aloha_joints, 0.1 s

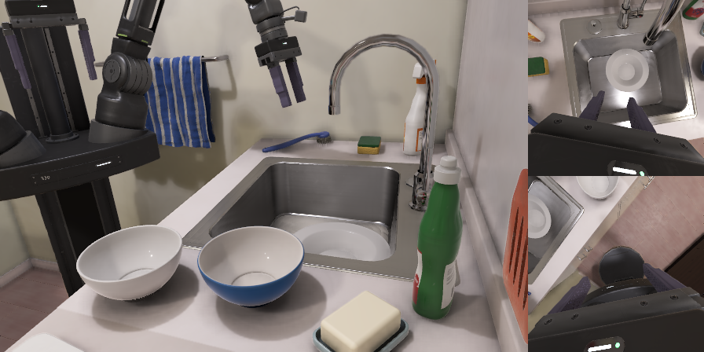R joints -117 15 -78 108 -1 81 38, 320 -3 495, 1 0 -100, 0 -100 0, 110. L joints 28 2 1 104 -18 49 -8, 472 472 390, 29 9 -95, 24 -97 -2, 48. Torso joints 595. Camera 1188 -104 560, -78 51 -37, 57 82 -7
[0.490, 0.029, 0.016, 1.811, -0.318, 0.852, -0.131, 0.44, -2.050, 0.260, -1.368, 1.889, -0.022, 1.409, 0.666, 1.00, 0.595]

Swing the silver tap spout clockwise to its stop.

[0.426, 0.107, 0.051, 1.744, -0.400, 0.806, 0.051, 0.44, -2.048, 0.260, -1.367, 1.888, -0.021, 1.410, 0.665, 1.00, 0.595]
